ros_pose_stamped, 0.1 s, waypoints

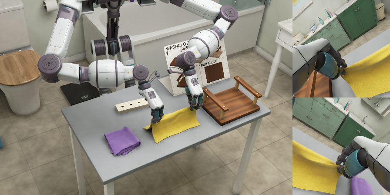R 673 31 905, 12 2 -99, 98 16 12, 0, tips 22 45 152, 34 63 154, 7 61 153. L 641 256 907, 11 2 -99, -98 -17 -12, 0, tips 21 -45 154, 34 -62 155, 8 -64 154. Base. Camera 1981 -495 2221, -72 26 -64, 32 95 2
right_pose: {position: {x: 0.6732, y: 0.0314, z: 0.9054}, orientation: {x: 0.648, y: 0.759, z: 0.046, w: 0.037}}
right_gripper: {position: 0.0000}
right_thumb: {thumb_x: 0.0218, thumb_y: 0.0449, thumb_z: 0.1524}
right_index: {index_x: 0.0338, index_y: 0.0630, index_z: 0.1540}
right_middle: {middle_x: 0.0067, middle_y: 0.0607, middle_z: 0.1534}
left_pose: {position: {x: 0.6412, y: 0.2557, z: 0.9071}, orientation: {x: -0.765, y: 0.642, z: -0.035, w: 0.046}}
left_gripper: {position: 0.0000}
left_thumb: {thumb_x: 0.0207, thumb_y: -0.0451, thumb_z: 0.1536}
left_index: {index_x: 0.0343, index_y: -0.0618, index_z: 0.1548}
left_middle: {middle_x: 0.0085, middle_y: -0.0639, middle_z: 0.1539}
base: {forward: 0.0000, left: 0.0000, turn_left: 0.000}

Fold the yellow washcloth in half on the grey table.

right_pose: {position: {x: 0.6933, y: 0.0350, z: 0.9163}, orientation: {x: 0.648, y: 0.760, z: 0.038, w: 0.030}}
right_thumb: {thumb_x: 0.0239, thumb_y: 0.0685, thumb_z: 0.1434}
right_index: {index_x: 0.0306, index_y: 0.0515, index_z: 0.1490}
right_middle: {middle_x: 0.0076, middle_y: 0.0516, middle_z: 0.1478}
left_pose: {position: {x: 0.6611, y: 0.2597, z: 0.9176}, orientation: {x: -0.765, y: 0.642, z: -0.028, w: 0.039}}
left_thumb: {thumb_x: 0.0248, thumb_y: -0.0727, thumb_z: 0.1429}
left_index: {index_x: 0.0298, index_y: -0.0481, index_z: 0.1490}
left_middle: {middle_x: 0.0077, middle_y: -0.0530, middle_z: 0.1478}
base: {forward: 0.0001, left: 0.0001, turn_left: 0.000}
